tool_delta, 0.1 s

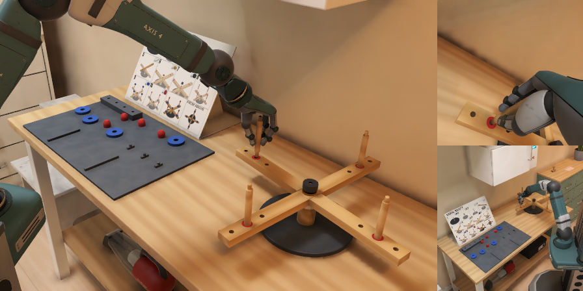R 100 514 937, 1 100 3, 93 -2 38, 6, tips 15 37 124, 24 56 126, 7 59 125. Base. Camera 655, 1 49 87, 100 -1 0

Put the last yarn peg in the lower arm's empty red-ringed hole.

R500500509500500500494t501506498i499497499m500497499 B500500500
